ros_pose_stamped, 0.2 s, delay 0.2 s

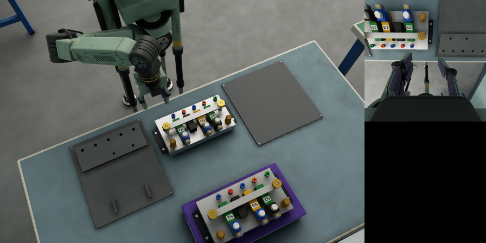R 534 -120 196, 1 0 -100, 1 -100 0, 60. Base. Camera 1079 -246 1149, -41 17 -90, 41 91 -2
pose: {position: {x: 0.5339, y: -0.1200, z: 0.1963}, orientation: {x: -1.000, y: -0.004, z: -0.006, w: 0.001}}
gripper: {position: 0.0602}
base: {forward: 0.0000, left: 0.0000, turn_left: 0.000}

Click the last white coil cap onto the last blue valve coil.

pose: {position: {x: 0.4487, y: -0.1671, z: 0.1898}, orientation: {x: -1.000, y: -0.004, z: -0.001, w: 0.001}}
base: {forward: -0.0001, left: 0.0001, turn_left: 0.000}
